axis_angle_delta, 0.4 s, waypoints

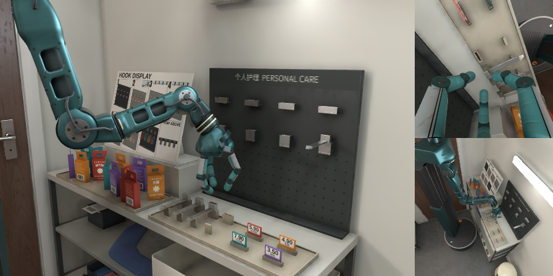R 488 18 105, 7 4 -100, -90 43 -5, 37, tips 0 -27 152, 23 13 152, -23 13 152. Base. Camera 265 -838 427, 22 95 -21, 97 -23 0

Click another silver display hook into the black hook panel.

position: -1.9 0.5 -1.4; rotation: 0.34 0.94 -0.05 0.5; gripper: 3.8; thumb: 0.0 0.1 0.0; index: 0.0 0.0 0.0; middle: 0.0 0.0 0.0
